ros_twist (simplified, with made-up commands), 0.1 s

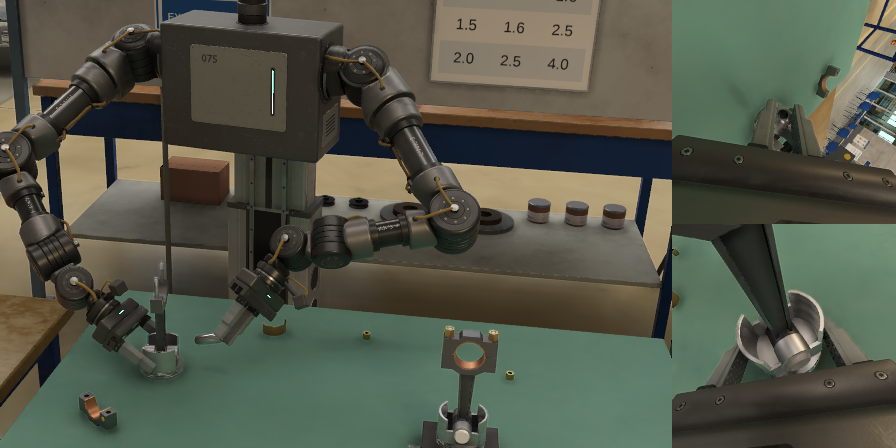R 518 -9 31, 3 86 -51, 100 -4 0, 80. L 498 117 86, 61 -42 -67, 60 -30 74, 18. Camera 1977 725 969, -89 -24 -38, -28 96 4

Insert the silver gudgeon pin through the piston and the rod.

right_twist: {linear: {x: 0.000, y: 0.000, z: 0.000}, angular: {x: 0.00, y: 0.00, z: 0.00}}
right_gripper: {position: 0.066}
left_twist: {linear: {x: -0.032, y: -0.042, z: -0.086}, angular: {x: -0.72, y: 0.60, z: 0.79}}
left_gripper: {position: 0.007}
